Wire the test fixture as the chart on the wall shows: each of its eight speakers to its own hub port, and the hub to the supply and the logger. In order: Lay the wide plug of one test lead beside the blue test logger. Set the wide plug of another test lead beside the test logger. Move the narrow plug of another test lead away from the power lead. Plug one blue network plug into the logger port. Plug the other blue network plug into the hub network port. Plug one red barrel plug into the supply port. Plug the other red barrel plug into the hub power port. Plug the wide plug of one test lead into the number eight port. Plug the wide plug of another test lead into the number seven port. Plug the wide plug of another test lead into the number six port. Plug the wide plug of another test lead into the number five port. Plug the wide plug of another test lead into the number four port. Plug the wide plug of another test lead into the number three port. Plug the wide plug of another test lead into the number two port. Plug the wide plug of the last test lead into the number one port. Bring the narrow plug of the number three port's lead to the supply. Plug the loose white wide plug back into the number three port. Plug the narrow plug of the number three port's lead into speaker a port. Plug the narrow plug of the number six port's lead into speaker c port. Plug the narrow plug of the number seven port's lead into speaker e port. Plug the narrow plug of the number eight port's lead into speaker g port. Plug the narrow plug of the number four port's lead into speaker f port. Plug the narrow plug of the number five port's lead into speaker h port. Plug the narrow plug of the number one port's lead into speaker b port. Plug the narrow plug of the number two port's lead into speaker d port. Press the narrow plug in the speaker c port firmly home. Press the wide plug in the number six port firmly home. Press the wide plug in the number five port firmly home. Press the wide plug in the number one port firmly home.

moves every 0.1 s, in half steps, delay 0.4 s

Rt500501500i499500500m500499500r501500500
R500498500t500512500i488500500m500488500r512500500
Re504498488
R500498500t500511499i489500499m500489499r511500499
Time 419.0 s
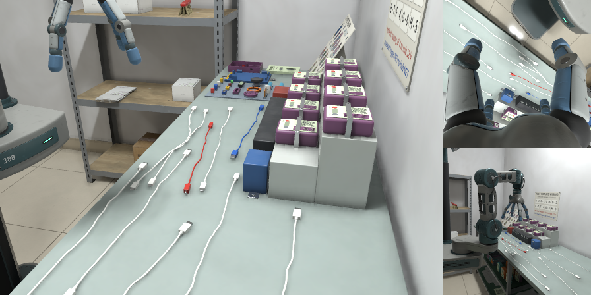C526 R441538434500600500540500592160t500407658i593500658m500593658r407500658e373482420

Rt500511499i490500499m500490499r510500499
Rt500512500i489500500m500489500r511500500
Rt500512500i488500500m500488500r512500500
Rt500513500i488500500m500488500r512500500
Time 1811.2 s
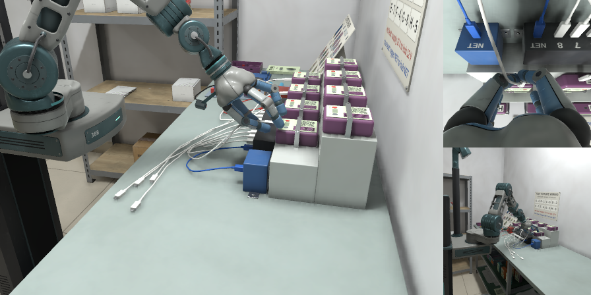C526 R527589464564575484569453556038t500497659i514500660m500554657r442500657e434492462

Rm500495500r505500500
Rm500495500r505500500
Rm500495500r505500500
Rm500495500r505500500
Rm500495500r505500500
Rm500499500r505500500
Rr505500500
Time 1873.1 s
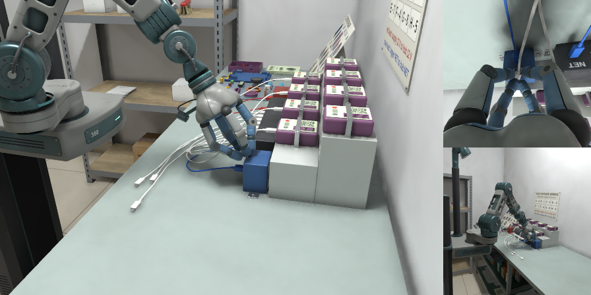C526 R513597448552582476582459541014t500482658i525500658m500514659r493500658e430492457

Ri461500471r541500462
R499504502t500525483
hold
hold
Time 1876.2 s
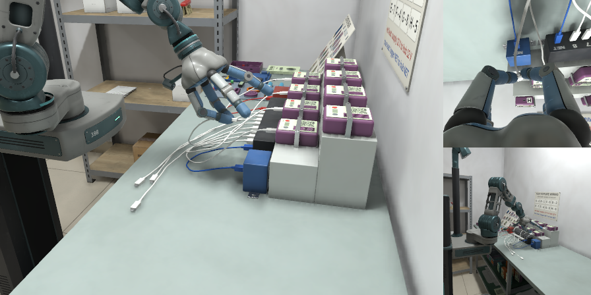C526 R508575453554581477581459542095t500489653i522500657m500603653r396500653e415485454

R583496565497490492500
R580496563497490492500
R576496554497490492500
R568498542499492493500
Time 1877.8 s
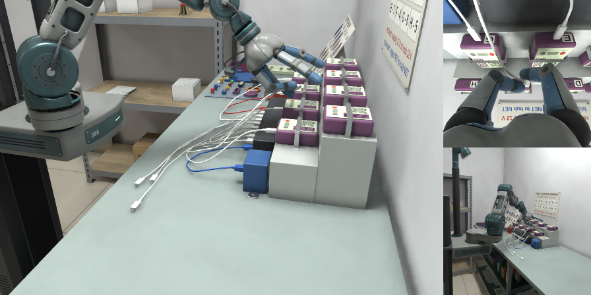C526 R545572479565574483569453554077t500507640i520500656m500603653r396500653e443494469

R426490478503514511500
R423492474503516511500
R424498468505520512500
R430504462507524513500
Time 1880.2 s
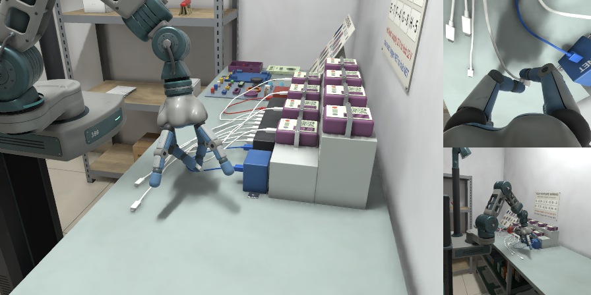C526 R483605435511596476577477441077t500508640i520500656m500603653r395500653e425492451

R502516501
R500508500
hold
hold
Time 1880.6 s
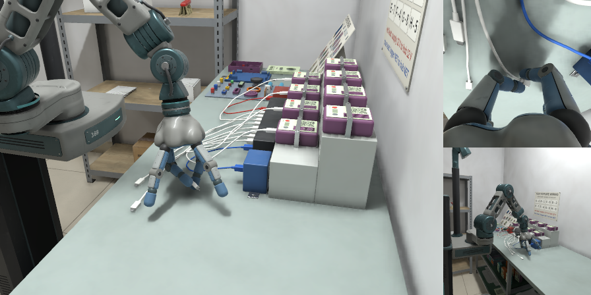C526 R482613434510597477576477439077t500508640i520500656m500603653r395500653e428495451

hold
Rt500482514i508500499m500515490r490500493
Rt500471518
Rt500470517i508500498r490500492
Rt500467512i507500498m500505496r493500494
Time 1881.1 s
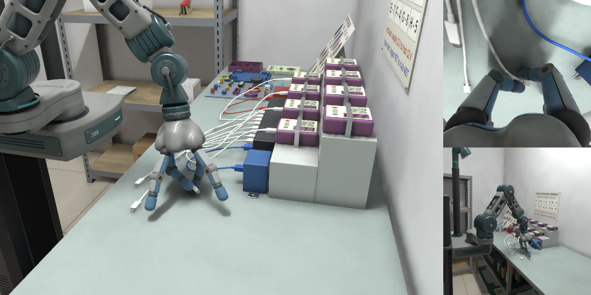C526 R482615434511597477576477439077t500508640i520500656m500603653r395500653e429496451

Rt500466508i509500499
Rt500465507i512500501
Rt500465505i512500501
Rt500465504i508500501
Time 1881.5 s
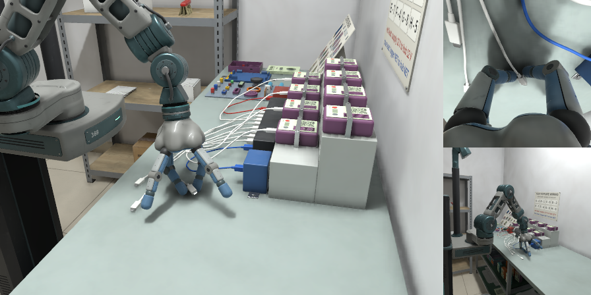C526 R482614434511597477576477439116t500482657i529500655m500617644r385500645e429496451

Rt500467503
Rt500470503
hold
hold
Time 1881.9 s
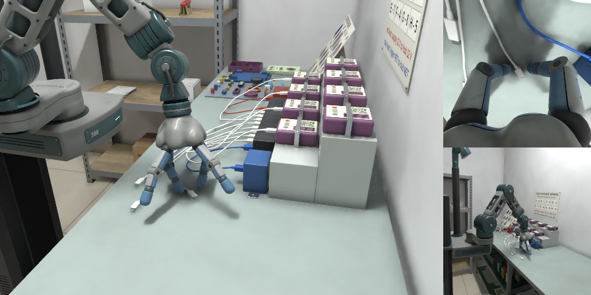C526 R483612433511597477575476439131t500469661i540500655m500619642r382500642e428495451

R491520504t500489500i497500502m500471515r528500515
R491518504t500503495i491500502m500463515r537500515
R492514503t500502496i491500501r532500511
R497504501498500499500i496500500m500481503r520500503
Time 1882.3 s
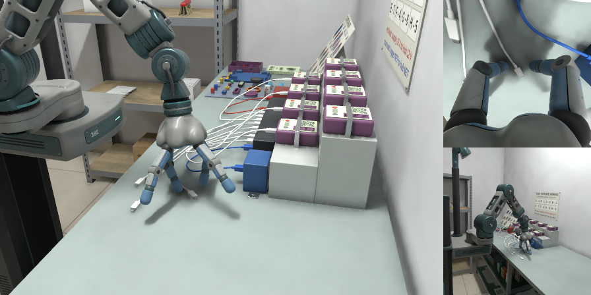C526 R483612433511597478575477438137t500463662i544500656m500619642r382500642e428495450

R498496499i497500500m500486501r515500501
R500496500m500487500r514500500
Rm500487500r513500500
Rm500488500r513500500
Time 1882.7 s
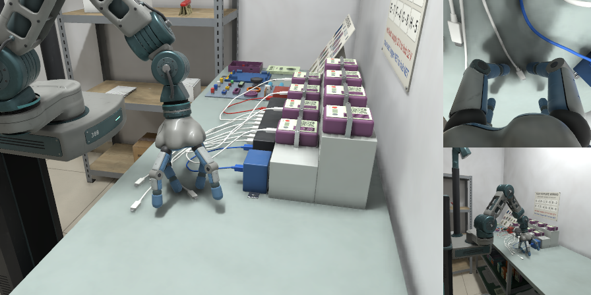C526 R482613434510597478576478439097t500467657i536500657m500583657r418500657e429496451

Rm500487500r513500500
Rm500488500r513500500
Rm500488500r512500500
R500496500m500488500r512500500
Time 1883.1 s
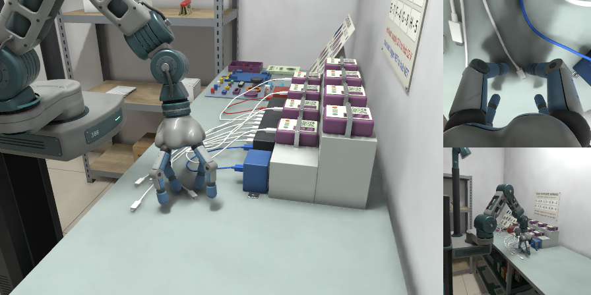C526 R482613434511597477576477439084t500466658i535500657m500569657r432500657e428495451

R500492500m500488500r512500500
R500486500499498502500m500488500r512500500
R501480503496494503500m500488500r512500500
R503476504492488503500t500501500i498500500m500498500r501500500
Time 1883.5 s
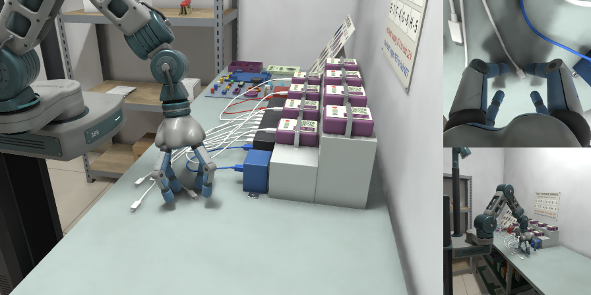C526 R482612434511597477576477439068t500466658i534500657m500553657r449500657e428495451

R505478507489482503500t500507497i489500496m500492497r508500497
R506482510487478504500t500499500i501500500m500495500r504500500
R506484510484476505500i503500501m500496501r503500501
R504488509487478504500t500496501m500498501r501500501
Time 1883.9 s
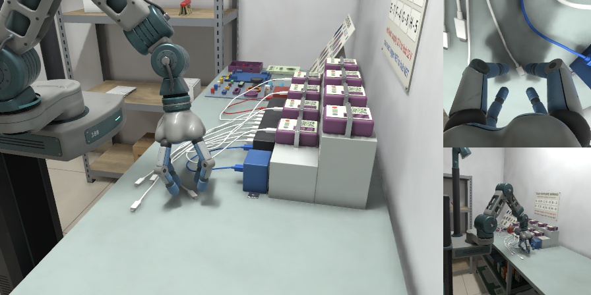C526 R482608434511596475579476443055t500466658i534500657m500540657r462500657e426493452

R504492506489484503500
R503496504493490501500
R501498503497496501500
hold
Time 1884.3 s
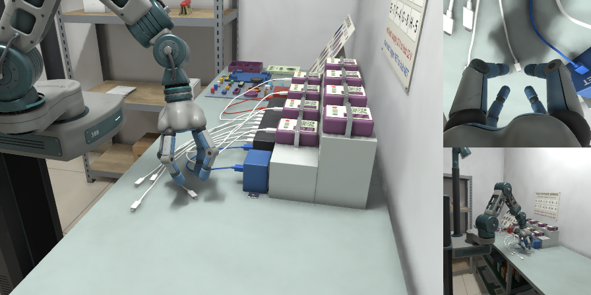C526 R483605436512594468587475458051t500466657i533500657m500536657r465500657e426492454

hold
R501498498498496499500t500504500i495500500m500496500r504500500
R502496496496490498500t500511500i488500500m500488500r511500500
R501492494495482497500t500511500i489500500r511500500
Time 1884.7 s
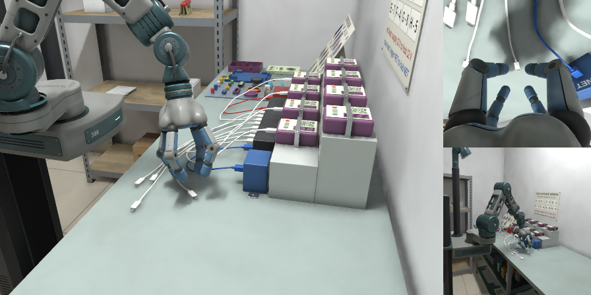C526 R484604437513593465590474464051t500465657i534500658m500535657r465500657e427492456

R502490492495476497500t500504499i493500498m500494498r506500498
R501492494495478497500t500513494i479500490m500480491r520500491
R502494496496484498500t500503499i494500498m500495498r505500498
R501496498498492499500t500510496i486500493m500486494r514500494
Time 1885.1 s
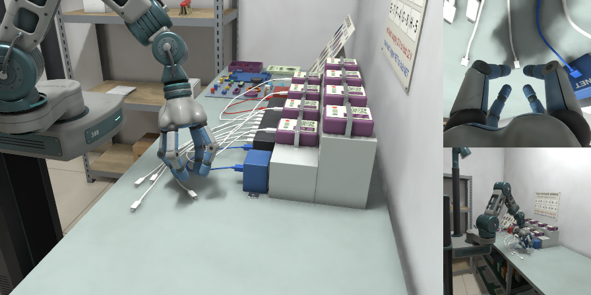C526 R484603436517592464592472471033t500475657i525500658m500526657r474500657e425491456

Rt500514493i480500488m500480488r520500489
Rt500497502i504500503m500504503r496500503
Rt500490506i514500507m500511506r487500507
R500502500t500491505
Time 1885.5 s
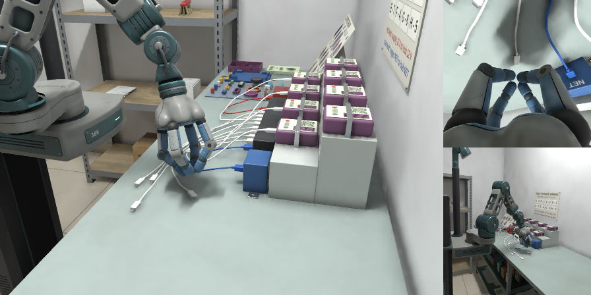C526 R485602435522591464594470484013t500483654i512500653m500514653r486500652e422490455

R500506500499500502500
R499514502495500504500
R501524503495500506500
R501532503494500508500
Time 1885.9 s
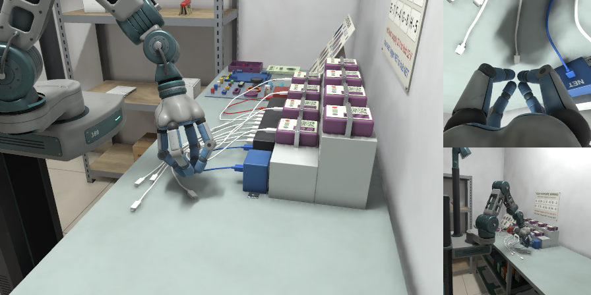C526 R485602435522591464594470484022t500479657i519500657m500520656r480500656e423490455

R500536500495500509500
R499534502497500505500
R499526502
R500518500
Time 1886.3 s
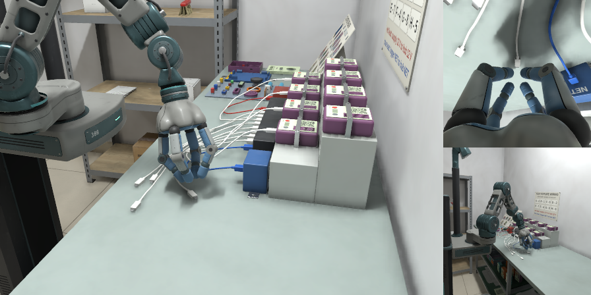C526 R485606435519590462595473484025t500478658i522500658m500522657r478500657e426492456

R500510500
R500504500
hold
hold
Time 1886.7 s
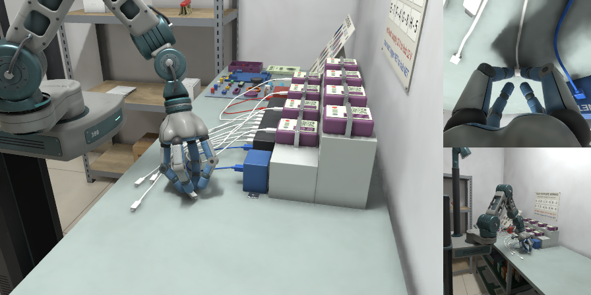C526 R484612435516590460596476485025t500478658i522500658m500522657r478500657e433495459

Rt500505500i495500500m500496500r505500500
hold
Rt500505500i494500500m500496500r505500500
Rt500505500i494500500m500496500r505500500
Rt500505500i494500500m500496500r505500500
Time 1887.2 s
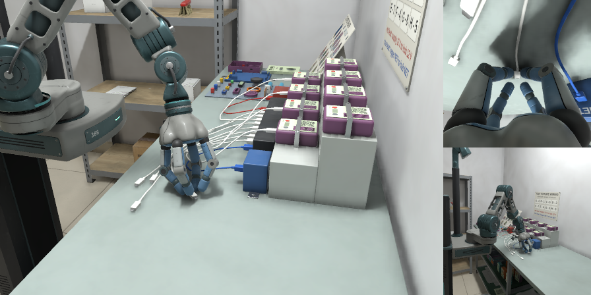C526 R484613435516590460596476485023t500479658i521500658m500521657r479500657e434496459

Rt500506500i494500500m500495500r505500500
Rt500501499i494500499m500495500r505500500
Ri498500499m500495500r505500500
Rm500495500r505500500
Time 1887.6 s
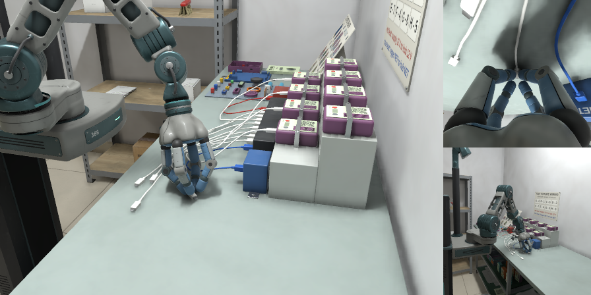C526 R484613435516590460596476485013t500485658i515500658m500517657r484500657e434496459

Rm500494500r506500500
Ri499500499m500493499
Rt500504498i493500497m500494496r506500496
R500502500t500507497i489500495m500490493r511500493
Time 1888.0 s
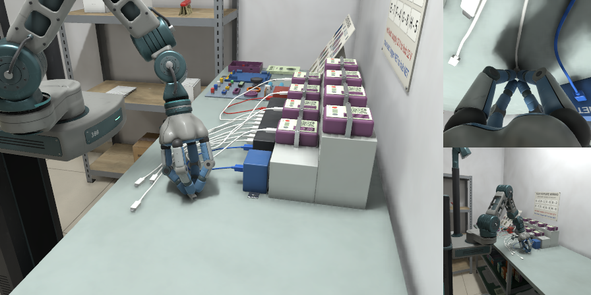C526 R484613435516590460596476485009t500484658i513500658m500512658r489500658e433496459

Rt500509496i485500493m500486491r514500491
Rm500487492
hold
Rt500509495i486500492
hold
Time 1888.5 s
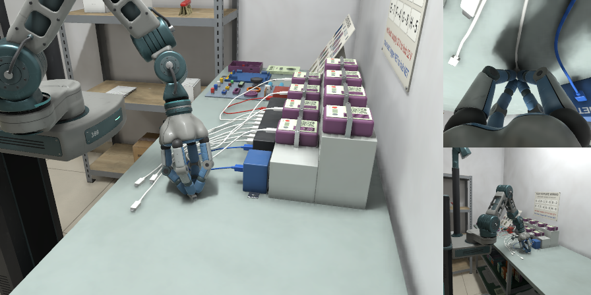C526 R484613435516590460596476485007t500485658i513500658m500511658r491500658e434496459

hold
R500498500
R500494500
R500484500
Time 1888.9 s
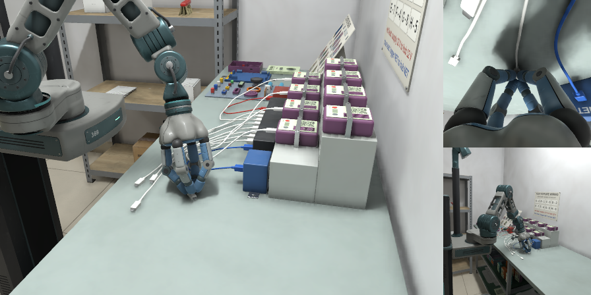C526 R484613435516590460596476485007t500484658i513500658m500510657r491500658e434496459

R500472500500498500500
R503458504502494501500
R506450510504488502500e461480489
R511450519508480502500e454480485
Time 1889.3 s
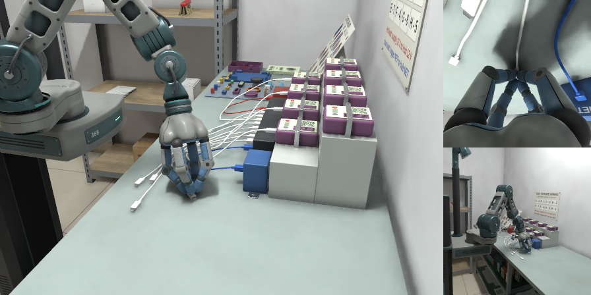C526 R484612435516590460596476485007t500484658i513500658m500510657r491500658e433495459

R512452524511472501500
R516452526513468502500
R518452527513466505500
R521450529515466506500
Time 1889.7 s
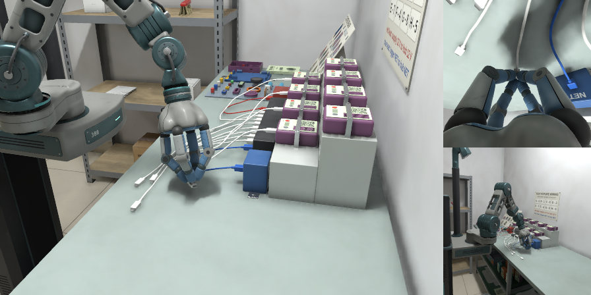C526 R485603437518591463597477491007t500484658i513500658m500510657r491500658e425491456

R524446528512468506500
R534436522510474507500
R544434516509478509500
R556454513508478511500
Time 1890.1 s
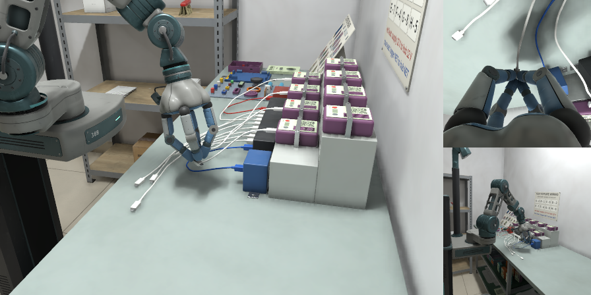C526 R488594442523594475597479509007t500484658i513500658m500510657r491500658e418488453

R565484513507478513500
R567526510505482512500
R560554506504484509500t500507497i490500495m500491495r509500495
R548562502504488506500t500508496i489500494m500490494r510500494
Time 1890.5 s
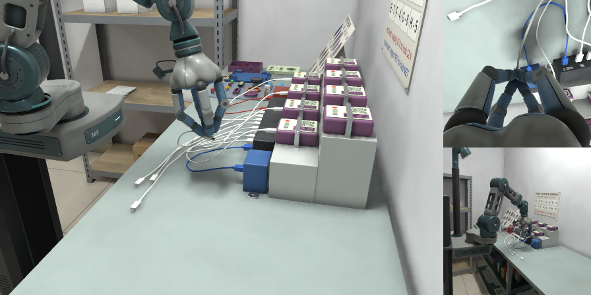C526 R495581447522597487595482527007t500484658i512500658m500510657r491500658e417486451

R539554498t500509496i488500494m500488494r511500493
R527540496500498500500i486500493m500487493r513500493
R515528497
R507520499i488500494m500489494r511500494
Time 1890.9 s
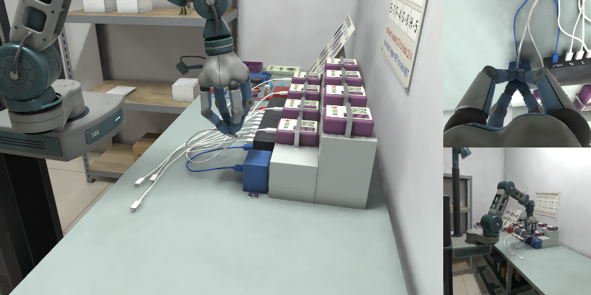C526 R509586450514599495590490541008t500484658i512500658m500511658r491500658e436492451

R503514499t500506497i492500496m500493496r507500496
R500510500t500505498i494500497m500494497r506500497
Rt500506498i493500497m500493497
Rt500507497i492500496m500492496r508500496
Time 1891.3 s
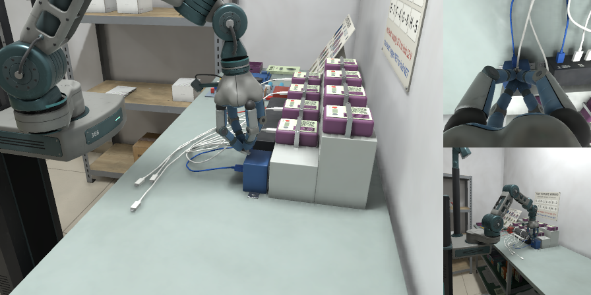C526 R514593449513599495590490543008t500484658i512500658m500511657r491500658e442495451

Ri490500495m500490495r509500495
Rt500508496i489500494m500489494r510500494
Rt500509496i488500494m500488494r511500494
R500506500t500497499i502500500m500487493r512500493
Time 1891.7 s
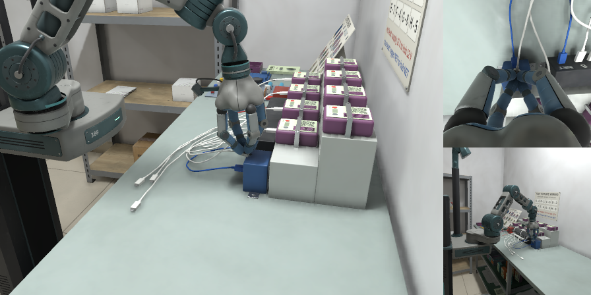C526 R515595449514599495590490543008t500484658i512500658m500511658r491500657e443496451

hold
Ri502500500
R498506499t500497499i502500500r511500494
Rt500497499i502500500
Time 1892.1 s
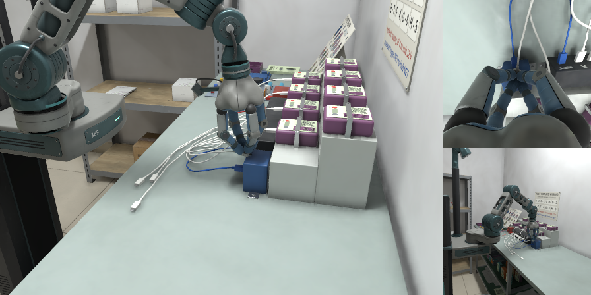C526 R515595449514599495590490543008t500484658i512500658m500511658r492500657e443496451

Rt500497499i502500500
Rt500495501i502500500
Rt500494501i502500500
Rt500494501i502500500
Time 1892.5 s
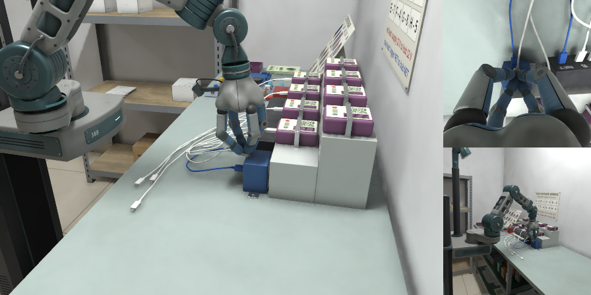C526 R515595449514599495590490543012t500480656i515500658m500511657r492500657e443496451

Ri502500500
Ri502500500
Ri502500500
Ri502500500
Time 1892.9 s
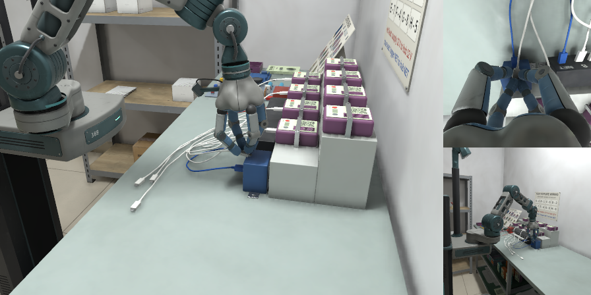C526 R515595449514599495590490543018t500473657i517500658m500511657r492500657e443496451

Ri502500500
Ri502500500
Ri502500500
Ri502500500
Ri502500500
Ri502500500
Ri502500499
Ri502500499
Ri502500499
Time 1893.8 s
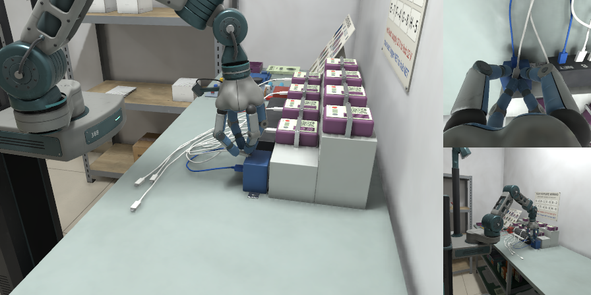C526 R515595449514599495590490543020t500472657i523500658m500511657r492500657e443496451

Ri503500500
Ri503500500
Ri503500500
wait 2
R498506499502504501500
R498506499502508501500e499510497
R496506498500512500500
R496506498500514500500
R497506496499514502500
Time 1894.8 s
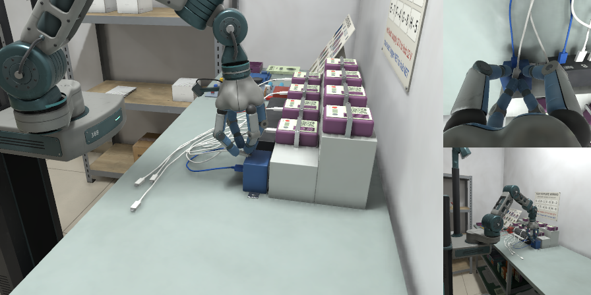C526 R515595449514599495590490543020t500472657i528500657m500511657r492500657e443496451

R497506496501510503500
R496506498502506501500
hold
hold
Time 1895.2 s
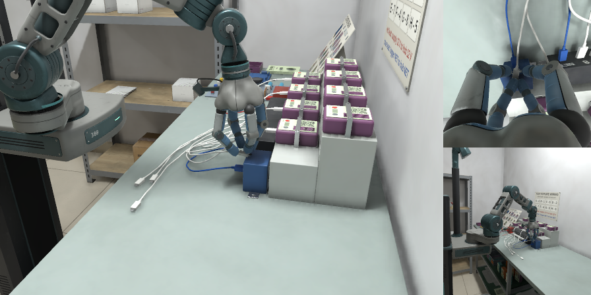C526 R515595449514599494593489535020t500472657i528500657m500511657r492500657e442497451

hold
hold
R498506499497500496500
R496508500494500490500
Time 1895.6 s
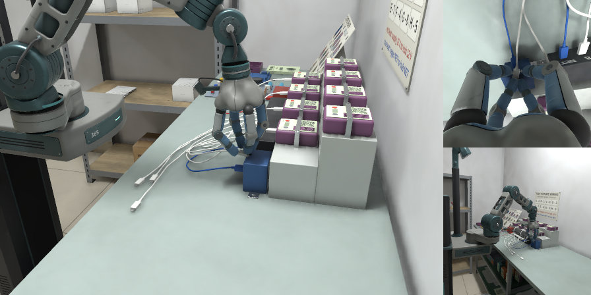C526 R515595449513599494594489531020t500472657i528500657m500511657r492500657e442497451

R495510502490500484500r511500494
R495512502488500476500
R495512502486500470500
R495514502484500469500
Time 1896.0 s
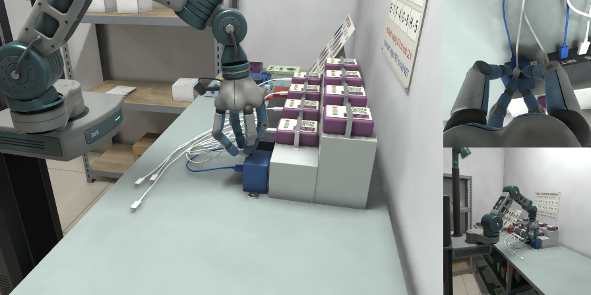C526 R515595449516598493594487532020t500472657i528500657m500511657r492500657e441496452

R495514502484500469500
R495512502485500472500
R496510503489500478500r507500496
R497506501494500486500
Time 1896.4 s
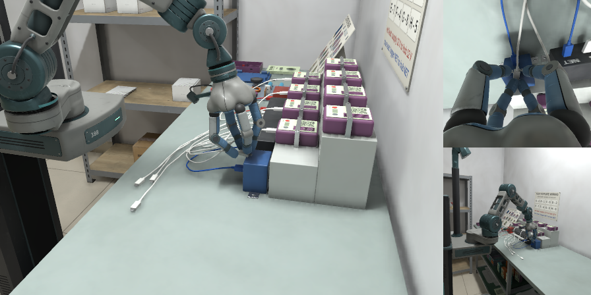C526 R514595449534593483590473533020t500471657i528500657m500511657r492500656e433493455

R498504499496500494500
hold
hold
R500502500i498500500
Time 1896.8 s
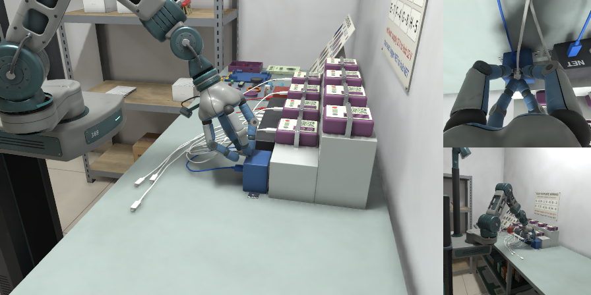C526 R514597449550583475584460537020t500471657i528500657m500511657r491500657e431493458

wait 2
Ri498500500
Ri498500500
Ri498500500
Ri498500500
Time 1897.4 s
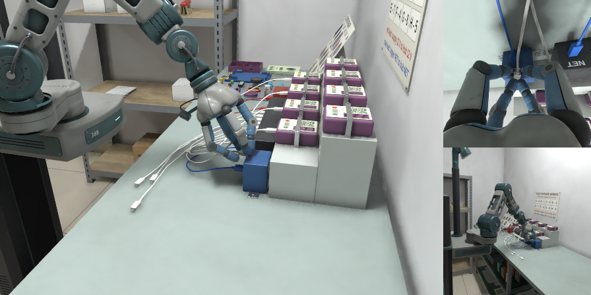C526 R514597449552582474583459537020t500471657i526500657m500511657r491500657e430493458

Ri498500500
Ri498500500
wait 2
R500502500500506500500
R499502502500510500500
R499502502500508500500
Ri499500500
Ri498500500
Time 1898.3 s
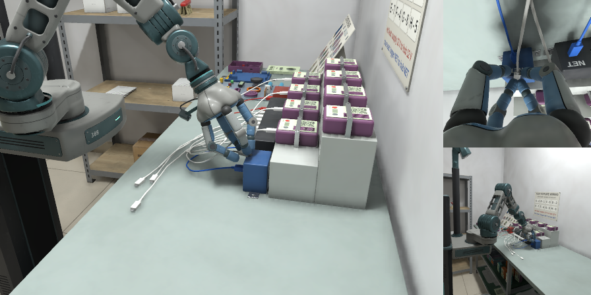C526 R514597449551582473584459536020t500471657i523500657m500511657r491500657e431494459

hold
Rt500504500i495500500m500501500r503500501
hold
Rt500505500i494500500r503500500
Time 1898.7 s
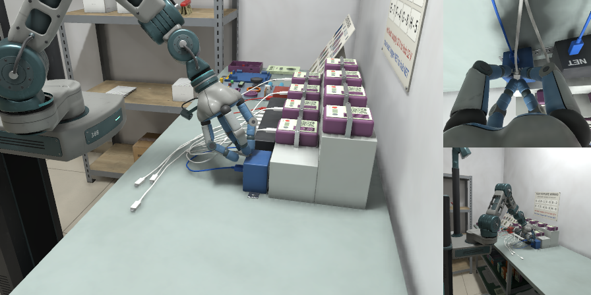C526 R514597449550581471585459533020t500471657i523500657m500511657r491500657e431494460

Rt500505500i493500499
Rt500505500i492500499m500499499
Rt500502500i496500498
Rt500503498i490500495m500492496r510500495
